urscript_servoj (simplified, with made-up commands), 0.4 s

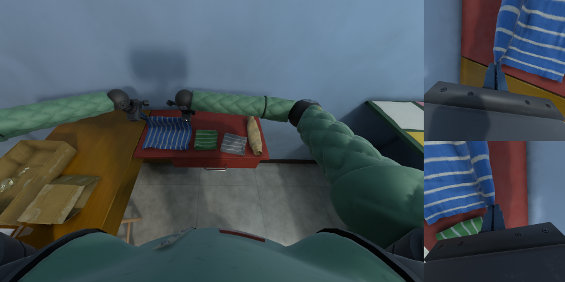R joints 70 18 -86 102 47 -83 -6, 755 143 864, 42 10 -90, 91 -1 42, 2. L joints 75 69 -92 113 63 -56 -40, 757 395 863, 41 -11 -90, -91 1 -42, 2. Torso joints 682. Base. Head 0 52. Camera 139 5 1434, 61 0 -79, 0 -100 0
right: servoj([1.2242, 0.3135, -1.5013, 1.7857, 0.8117, -1.4449, -0.1049])
right: rq_move(251)
left: servoj([1.3121, 1.1993, -1.6013, 1.9666, 1.0996, -0.9861, -0.7021])
left: rq_move(250)
set_torso([0.682])
set_base([0.000, 0.000, 0.0000])
set_head([-0.0011, 0.9002])

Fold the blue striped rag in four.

right: servoj([1.2103, 0.3293, -1.5510, 1.9120, 0.6302, -1.4863, 0.0050])
right: rq_move(253)
left: servoj([1.2556, 1.2814, -1.5934, 2.0970, 0.8876, -0.9041, -0.5737])
left: rq_move(255)
set_base([0.000, 0.000, 0.0001])
set_head([0.0011, 0.8990])
